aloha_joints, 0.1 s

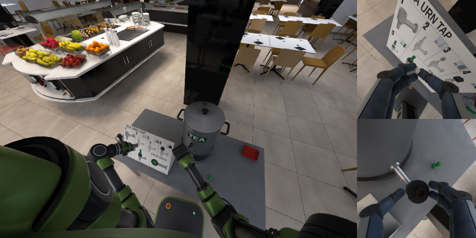R joints -45 2 99 -16 -79 170, 416 7 171, 3 -45 -89, -67 -67 32, 49, tips 0 -33 145, 12 33 147, -12 32 147. L joints 52 -17 131 57 -103 80, 368 381 279, 43 8 -90, 49 -85 16, 0, tips 0 10 145, 12 -9 147, -12 -4 145. Torso joints 771. Base. Camera 106 18 991, 61 13 -78, 22 -98 0
[0.913, -0.292, 2.285, 0.987, -1.806, 1.404, 0.00, 0.000, 0.010, 0.145, 0.012, -0.009, 0.147, -0.012, -0.004, 0.145, -0.787, 0.042, 1.732, -0.272, -1.374, 2.967, 0.39, 0.000, -0.033, 0.145, 0.012, 0.033, 0.147, -0.012, 0.032, 0.147, 0.771, 0.000, 0.000, 0.000]

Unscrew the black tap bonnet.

[0.914, -0.292, 2.285, 0.987, -1.806, 1.404, 0.00, 0.000, 0.006, 0.143, 0.012, -0.001, 0.144, -0.012, -0.003, 0.145, -0.785, 0.041, 1.732, -0.270, -1.371, 2.961, 0.37, 0.000, -0.031, 0.145, 0.012, 0.030, 0.147, -0.012, 0.030, 0.147, 0.771, 0.000, 0.000, 0.000]
